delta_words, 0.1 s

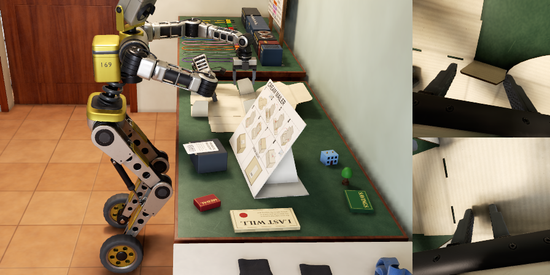R 62 895 2249, 34 92 22, 12 19 -97, 28. L 206 842 2321, 3 100 0, 100 -3 5, 81. Base. Camera 915, 1 44 90, 100 -3 0

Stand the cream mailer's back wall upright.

R down 14 tipleft 1 open 1 L left 22 up 9 tipleft 1 close 2
